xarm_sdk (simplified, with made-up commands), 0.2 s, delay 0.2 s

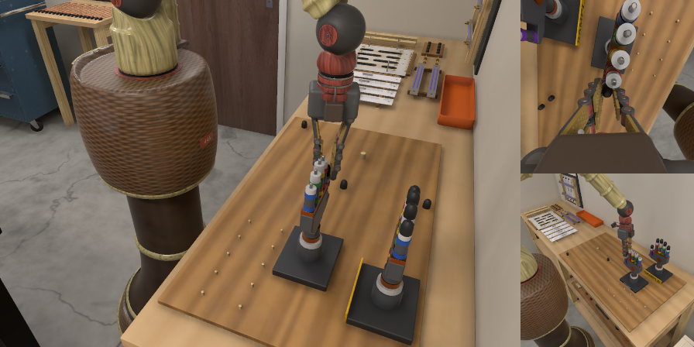R 591 -124 218, 1 0 -100, -94 -35 0, 17. Base. Camera 783 -794 693, -37 72 -58, 89 46 0
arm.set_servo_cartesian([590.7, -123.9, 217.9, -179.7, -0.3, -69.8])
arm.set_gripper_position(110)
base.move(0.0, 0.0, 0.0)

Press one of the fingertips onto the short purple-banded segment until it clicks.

arm.set_servo_cartesian([589.9, -123.5, 203.9, -179.8, -0.3, -69.8])
arm.set_gripper_position(50)
base.move(-0.1, 0.0, 0.0)
